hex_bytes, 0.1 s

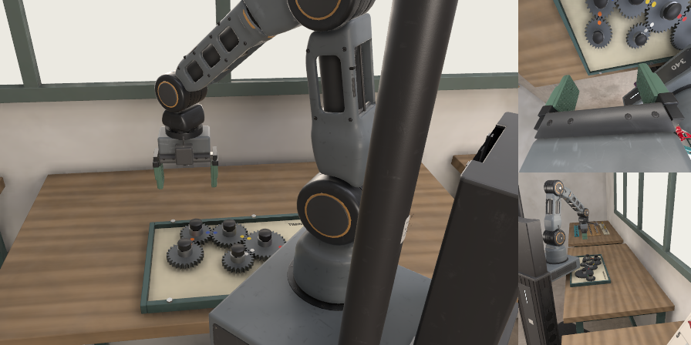R -133 482 789, 0 100 0, 100 0 10, 94. Base. Camera 710, 1 51 86, 100 -2 0

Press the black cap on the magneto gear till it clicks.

done
